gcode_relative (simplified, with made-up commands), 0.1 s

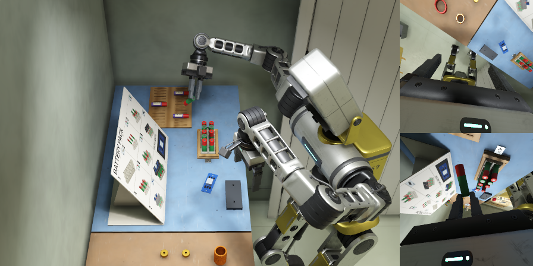R 299 -526 174, 36 60 -72, -91 7 -41, 17. L 341 23 334, 0 0 -100, 0 -100 0, 110. Base. Camera 831 918 1484, -26 -67 -70, -93 36 0

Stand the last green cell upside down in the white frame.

T1 G91 G1 X-2.1 Y14.4 Z3.4 A3.0 B0.9 C-2.8 S12.9
